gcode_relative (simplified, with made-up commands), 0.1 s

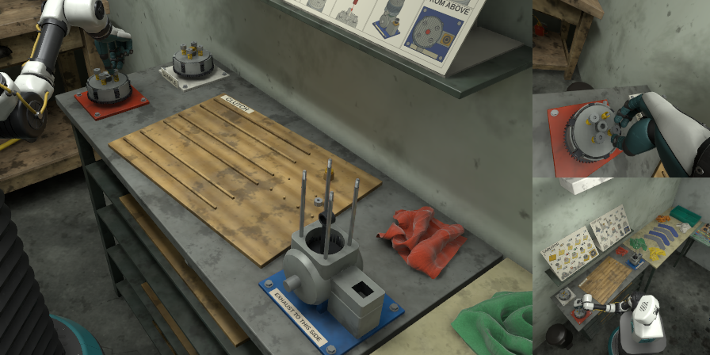R 526 -271 106, 0 0 -100, 100 -8 0, 19, tips 15 30 125, 24 63 125, 6 63 125, -10 39 64, -22 39 59. Base. Camera -740 -844 759, 78 10 -61, 13 -99 0

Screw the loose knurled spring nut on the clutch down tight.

G91 G1 X-0.5 Y0.2 Z0.4 A-0.4 B0.1 C11.2 S18.3
M100 (ring) 0.0 1.0 -0.1
